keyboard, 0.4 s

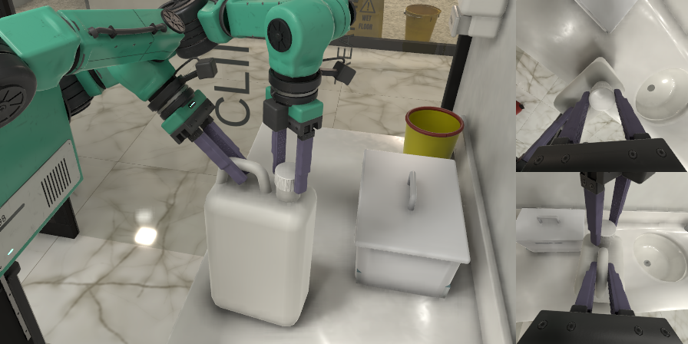R -25 462 626, 67 70 -24, -34 0 -94, 18. L 48 452 600, -1 100 0, 56 1 -83, 44. Camera 760, 0 60 80, 100 0 0

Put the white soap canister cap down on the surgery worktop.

R> x18 L> a1 r15 x10
